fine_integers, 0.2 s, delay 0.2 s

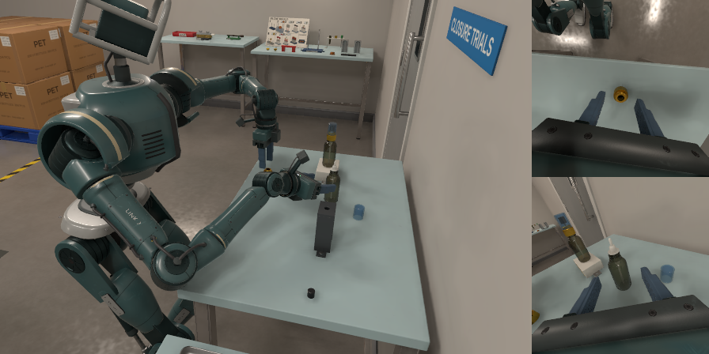R 536 116 937, 56 77 -30, 81 -59 -1, 70. L 337 269 907, 2 1 -100, 14 99 1, 52. Base. Camera 607 -837 1456, -21 86 -47, 97 25 2
53589,11637,93681,-19373,-9765,-14186,7022,33697,26893,90701,2189,31115,118,5221,0,0,0

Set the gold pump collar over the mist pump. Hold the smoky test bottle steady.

53596,11626,93675,-19377,-9764,-14179,7022,33929,26624,89986,2221,31302,21,5221,-17,-6,-1
